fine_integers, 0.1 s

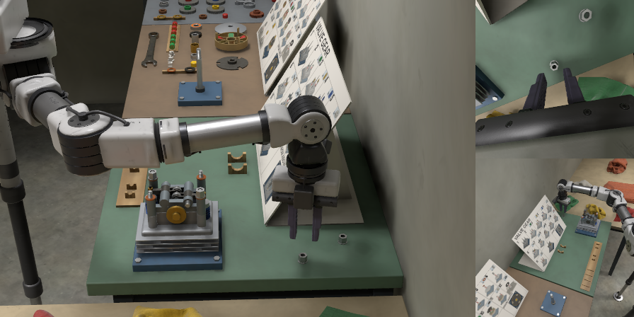R 776 -318 65, 0 -1 -100, 98 -21 0, 28. Base. Camera 647 -1443 890, 1 86 -51, 100 -2 -1
77550,-31775,6470,24379,19712,-22,2822,0,0,0

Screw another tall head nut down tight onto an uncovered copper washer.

77548,-31777,4770,20994,23282,-6,2822,-27,28,1
